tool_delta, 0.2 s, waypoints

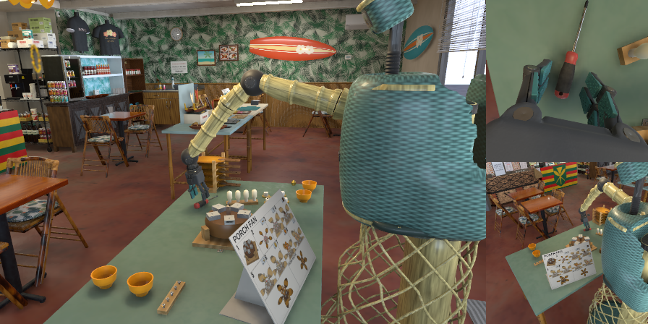R -238 666 1715, 14 96 23, 86 0 -51, 62. Base. Camera 1491, -1 27 96, 100 2 0

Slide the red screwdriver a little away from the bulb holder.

R501500501 B500500500
